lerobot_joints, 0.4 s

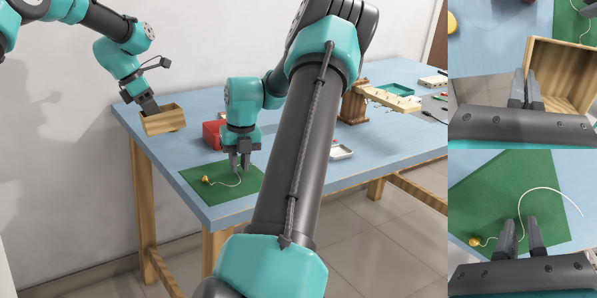R joints -4 56 80 153 -50 -2, 689 -102 830, -1 0 -100, 41 -91 0, 18. L joints -5 53 69 12 55 120, 757 143 918, 4 -50 -87, -85 -47 23, 2. Camera -230 -230 1365, 87 16 -47, 19 -98 3
{"right_j1.pos": -3.5, "right_j2.pos": 55.7, "right_j3.pos": 79.7, "right_j4.pos": 153.2, "right_j5.pos": -49.6, "right_j6.pos": -2.5, "right_grip.pos": 19, "left_j1.pos": -5.4, "left_j2.pos": 52.7, "left_j3.pos": 69.2, "left_j4.pos": 11.6, "left_j5.pos": 55.3, "left_j6.pos": 120.5, "left_grip.pos": 2}

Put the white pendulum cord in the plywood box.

{"right_j1.pos": -3.4, "right_j2.pos": 55.9, "right_j3.pos": 79.6, "right_j4.pos": 153.3, "right_j5.pos": -49.5, "right_j6.pos": -2.5, "right_grip.pos": 19, "left_j1.pos": -5.4, "left_j2.pos": 52.7, "left_j3.pos": 69.2, "left_j4.pos": 11.8, "left_j5.pos": 55.4, "left_j6.pos": 120.3, "left_grip.pos": 0}
